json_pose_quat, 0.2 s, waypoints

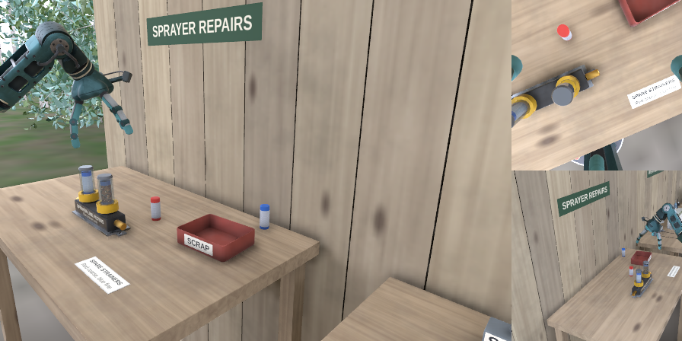R 484 -278 287, 19 -21 -96, -87 -48 -7, 148, tips 0 -84 153, 73 42 153, -73 42 153. Base. Camera -87 -1108 452, 81 53 -27, 55 -83 2
{"arm": {"position": [0.484, -0.278, 0.287], "rotation": [0.040, 0.850, -0.508, 0.137], "gripper": 0.148, "thumb": [0.000, -0.084, 0.153], "index": [0.073, 0.042, 0.153], "middle": [-0.073, 0.042, 0.153]}, "base": [0.000, 0.000, 0.000]}

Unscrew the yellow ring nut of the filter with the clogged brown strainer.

{"arm": {"position": [0.494, -0.278, 0.282], "rotation": [0.043, 0.850, -0.508, 0.132]}, "base": [0.002, 0.000, 0.000]}
